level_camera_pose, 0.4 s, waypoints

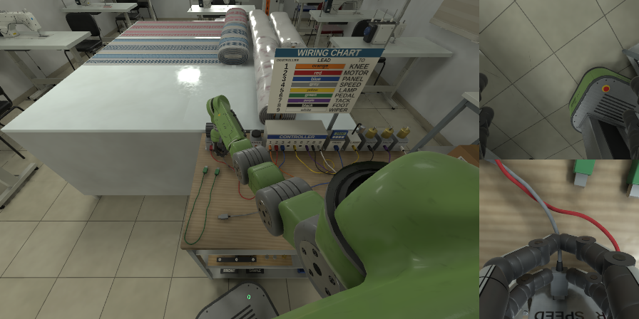R -81 668 613, 0 100 -2, -100 0 -3, 0, tips 19 -4 147, 18 5 147, -18 14 146, -18 -14 145. L -565 691 -96, 0 100 0, 61 0 79, 126, tips 18 74 147, 18 -74 147, -18 -74 147, -18 74 147. Base. Head -30 50. Camera 717, 0 76 65, 100 0 0
R480667403500600498400500497000t500500500i500500500m500500500r500500500 L359673226500600500561500579126t500500500i500500500m500500500r500500500 B500500500 E500500

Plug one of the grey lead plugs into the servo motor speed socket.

R480667406500600499400500497000t500529480i500460470m500462477r500538476
